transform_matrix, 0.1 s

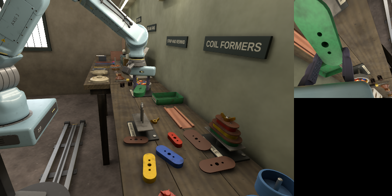R 586 -50 969, 0 0 -100, -93 36 0, 42. Camera 476 -687 1165, 22 91 -36, 97 -23 3
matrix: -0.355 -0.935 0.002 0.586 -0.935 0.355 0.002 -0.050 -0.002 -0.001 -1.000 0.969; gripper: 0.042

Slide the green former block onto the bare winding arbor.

matrix: -0.137 -0.991 -0.001 0.575 -0.991 0.137 0.002 -0.096 -0.001 0.001 -1.000 0.975; gripper: 0.033
